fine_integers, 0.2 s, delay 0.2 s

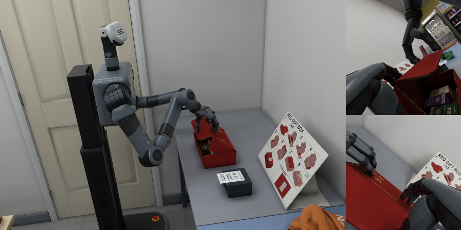R 483 -38 974, -5 -1 -100, 100 6 -6, 66, tips 16 5 124, 27 88 125, 6 89 125, -16 89 121. L 514 117 926, 29 -58 -76, -41 64 -65, 69, tips 16 -3 124, 28 -90 125, 6 -87 125, -16 -83 121. Base. Camera 257 -1491 1770, 4 90 -43, 99 -8 -8
48289,-3771,97427,-21344,-22617,736,6647,1643,549,12412,2734,8830,12511,560,8861,12470,-1634,8875,12109,51354,11735,92569,-7671,27223,-10329,6932,1596,-285,12383,2754,-9026,12462,560,-8707,12463,-1583,-8308,12081,0,0,0

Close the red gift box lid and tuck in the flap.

48248,-3987,94178,-22771,-24102,-3573,6487,1651,744,12409,2733,8924,12511,560,8805,12469,-1621,8386,12109,51617,13004,94337,-7663,27215,-10350,6950,1689,-342,12394,2752,-9006,12463,560,-8680,12462,-1595,-8344,12079,0,-1,-3
